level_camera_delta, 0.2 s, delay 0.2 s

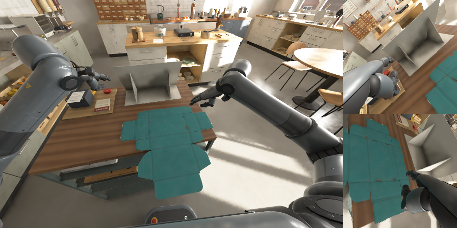R 193 401 415, 29 96 -4, -76 25 60, 50, tips 28 82 93, 33 143 96, 6 153 101, -22 144 97. L -300 297 392, 0 100 0, 9 0 -100, 49, tips 28 -82 93, 33 -142 97, 6 -153 102, -22 -144 97. Base. Camera 1412, 0 72 69, 100 0 0

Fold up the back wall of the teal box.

R527518472481506501499t500500500i501501499m500500500r500500500 L500500500500500500499t500500499i500500500m500501500r500500500 B500500500
